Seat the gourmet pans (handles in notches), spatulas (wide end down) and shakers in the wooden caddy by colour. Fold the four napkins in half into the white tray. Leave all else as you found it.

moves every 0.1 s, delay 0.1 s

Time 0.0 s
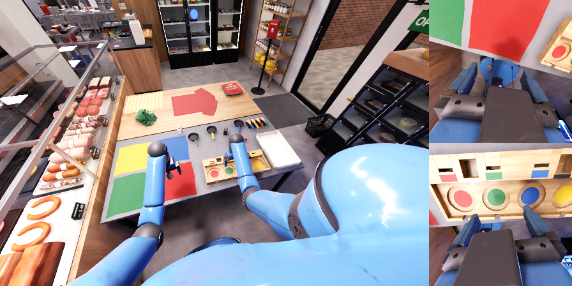C550 R529705380500600500593500537094e540647301 L439679342500600500593500537094e443644266

hold
B501499500
B505496500
L500500500 B510491500
B514487500
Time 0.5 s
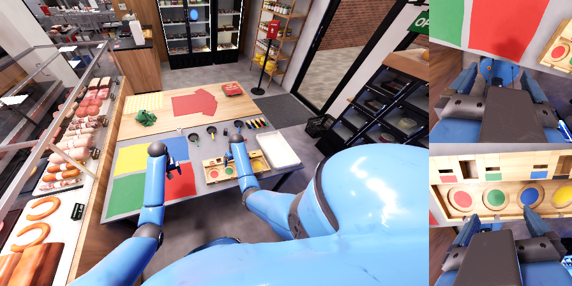C550 R529704381500600500593500537094e541647301 L440678343500600500593500537094e444644267

B519483500
B523480500
B526477500
B528474500
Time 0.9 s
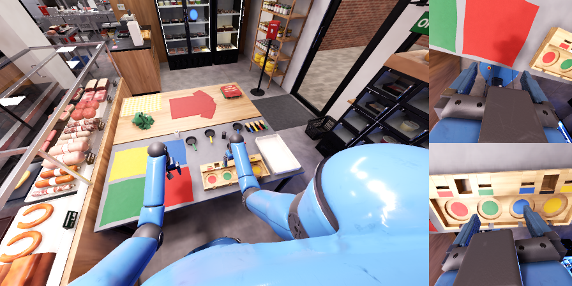C550 R529705380500600500593500537094e540647299 L439679342500600500593500537094e443644265

B531472499
B532471499
B533471500
B534470500
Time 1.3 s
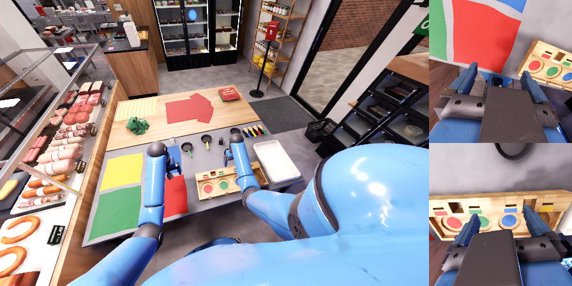C550 R529705380500600500593500537094e540647299 L439679342500600500593500537094e443644264

B534470500
B532471500
B530473500
B528475499
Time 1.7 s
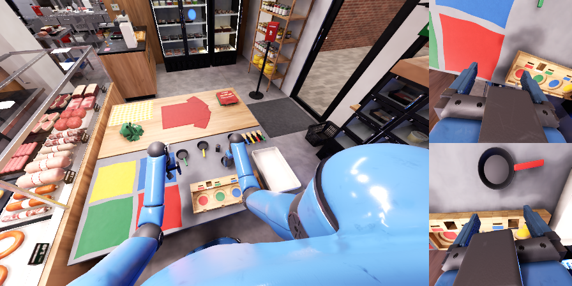C550 R529705380500600500593500537094e540647298 L439679342500600500593500537094e443644264

B525478500
B521481500
B518484500
B514488500
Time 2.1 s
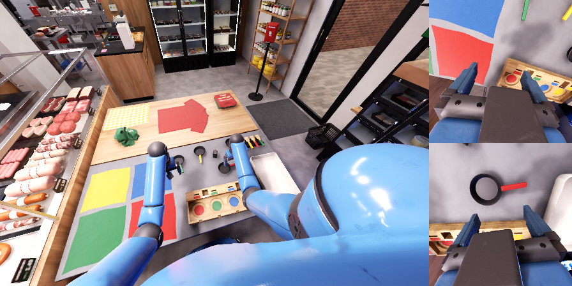C550 R529705380500600500593500537094e540647300 L439679342500600500593500537094e443644266

B509492500
B504496500
hold
hold
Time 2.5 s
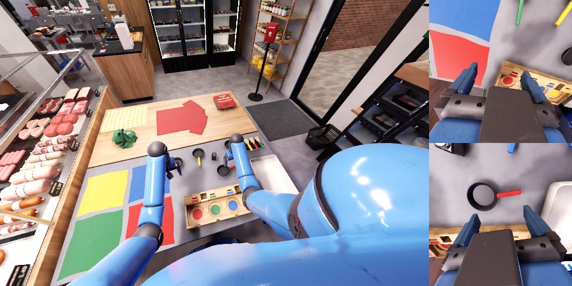C550 R529705380500600500593500537094e540647300 L439679342500600500593500537094e443644266

hold
hold
hold
R501501502500497500500 L497501498
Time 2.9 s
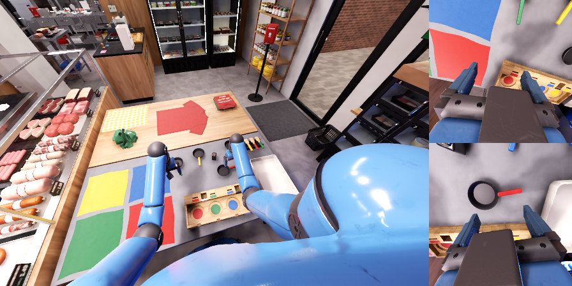C550 R529705380500600500593500537094e541647301 L440678343500600500593500537094e444644267

R502501502500493500494 L492501494
R503501501500488501500 L487501489501500500500
R503502501501484501491 L483501485
R503502503501483501500 L481502484501500501500
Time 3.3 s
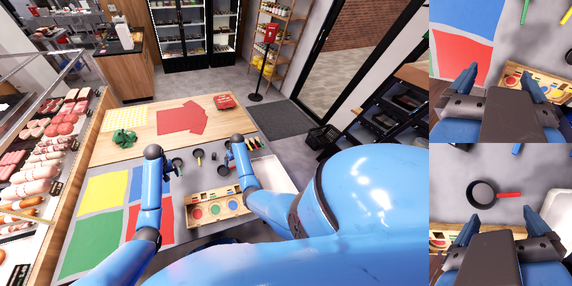C550 R530706381499600500585501552094e541647301 L434679338500600501593500537094e442646262

R503502503500483501500 L481503485
R504502504500483501496 L482503485501500500500
R504503504501482501492 L482503486501500500500
R504503504501482501500 L481503485501500501500
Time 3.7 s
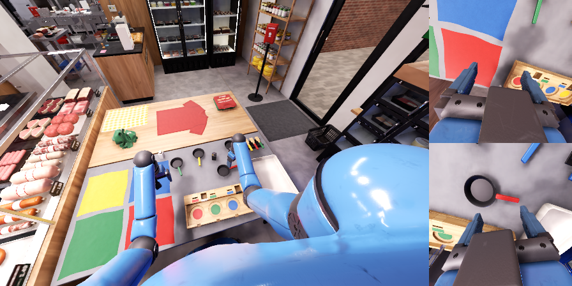C550 R531707382497600500571502571077e541646302 L427680332500600502593499537094e440648257

R503502503501483501496 L481502485
R503502502500483501500 L481502484
R504503502500483501496 L481503484501500501500
R504503504501483501500 L482503485
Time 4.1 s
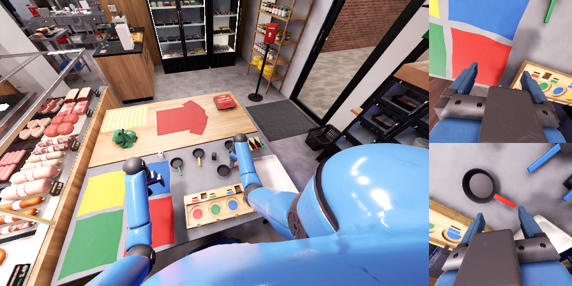C550 R533708384495600500546502589069e543645304 L418682325499600504593500537094e438651250

R504502504501483501496 L482502485
R504502503501483501500 L481503485501499500500
R503502503500483501497 L481503485
R503503502500483501500 L481503484501500501500
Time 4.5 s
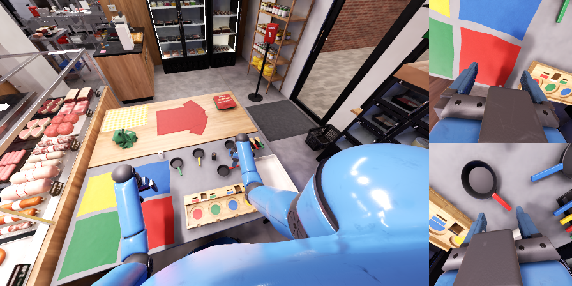C550 R535709385494600500525502597062e543645305 L410683319498600505593500537094e438652246

R503503503501483501496 L481502485
R504502503501482501500 L482502485
R504502503501482501496 L482502485501500500500
R504502503500483501500 L481503485501500501500
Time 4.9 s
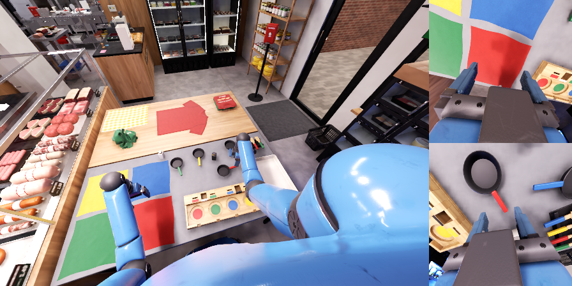C550 R536710387493600499498501600054e544644308 L402684312498600506593500537094e437653242

R504503503500484501497 L482503485
R503502503501485501500 L484502486
R503502502501487500500 L485502488501500500500
R502501502500490500500 L489501492
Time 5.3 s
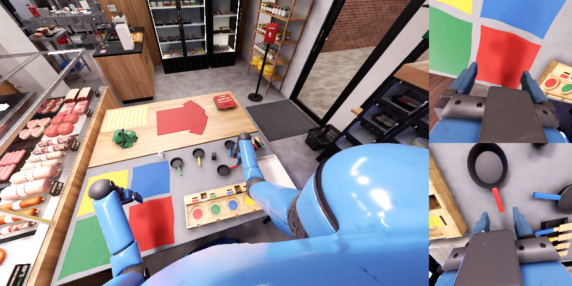C550 R537712388492600497474500597051e545642310 L395685306497600507593500537094e437653238

R501501501500494500500 L493501495
R501500500500497500500 L497500497500500501500
hold
hold
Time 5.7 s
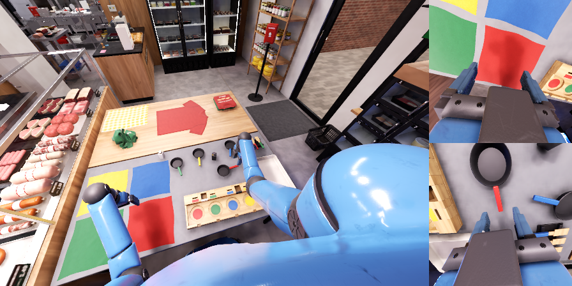C550 R538712388492600497466501594051e545642311 L392686304497600508593500537094e437653237

hold
L500500500
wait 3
R500499499
hold
hold
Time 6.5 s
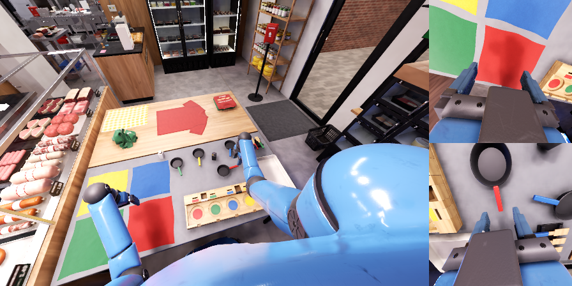C550 R538712388492600497466501594051e545642311 L392686304497600508593500537094e437653237

R499500500
R499503500500500500497
R500507500
R500513499
